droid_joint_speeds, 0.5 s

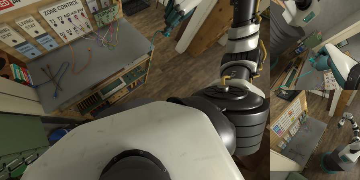R joints 39 60 110 136 -104 -61, 353 -257 1255, 9 41 -91, -42 84 34, 1, tips 16 35 125, 16 58 125, 7 45 63, -10 43 56, -22 42 51. Torso joints 442. Base. Head -17 69. Camera 45 -23 1519, 35 -11 -93, -30 -95 0

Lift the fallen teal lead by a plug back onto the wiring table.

[0.00, 0.00, 0.00, 0.00, 0.00, 0.00, 1.00, 0.000, 0.000, 0.000, 0.000, 0.000, 0.000, 0.000, 0.000, 0.000, 0.000, 0.000, 0.000, 0.000, 0.000, 0.000, 0.000, 0.000, 0.000, 0.000, 0.00, 0.00]
